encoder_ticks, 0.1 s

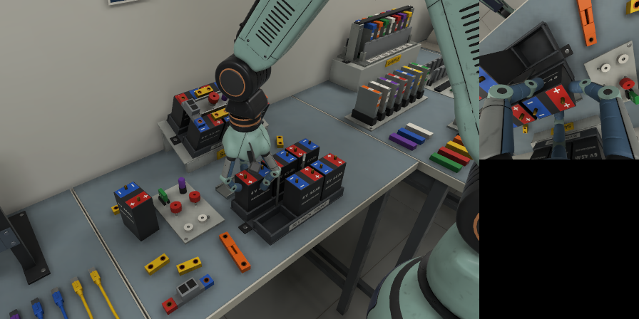R joints -11 18 121 -7 34 -10, 387 65 93, 1 -5 -100, 89 45 -2, 49, tips 0 -36 145, 22 13 143, -31 18 146. Torso joints 289. Base. Camera -11 444 584, 59 -52 -62, -67 -74 -1
1922,2251,3430,1964,2438,1939,49,0,-36,145,22,13,143,-31,18,146,289,0,0,2048

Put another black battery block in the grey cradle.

1922,2239,3428,1966,2451,1936,66,0,-44,146,33,19,146,-36,20,147,289,0,0,2048
